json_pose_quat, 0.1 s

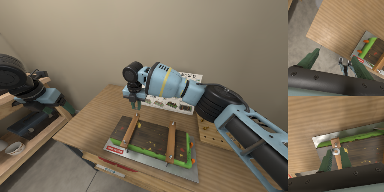R 519 43 195, 0 0 -100, -27 -96 0, 22. L 426 359 269, 21 1 -98, 1 -100 -1, 90. Base. Head 0 40. Camera 154 0 582, 77 0 -64, 0 -100 0
{"right": {"position": [0.519, 0.043, 0.195], "rotation": [0.001, 0.991, -0.137, 0.000], "gripper": 0.022}, "left": {"position": [0.426, 0.359, 0.269], "rotation": [0.005, -0.994, -0.002, -0.108], "gripper": 0.090}, "base": [0.000, 0.000, 0.000], "head": [0.002, 0.699]}

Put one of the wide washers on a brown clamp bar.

{"right": {"position": [0.519, 0.043, 0.192], "gripper": 0.000}}
